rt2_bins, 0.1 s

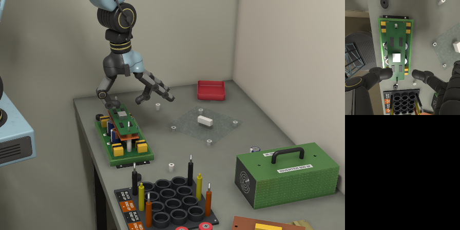R 507 32 144, 9 -3 -100, 96 -26 10, 44, tips 0 -35 158, 30 125 157, 0 32 160, -30 124 158. Base. Camera -179 -1329 922, 46 75 -47, 86 -52 2

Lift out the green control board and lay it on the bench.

0 127 133 125 127 129 131 181 128 128 128 128 128 128 128 128 128 128 128 128 128 128 128
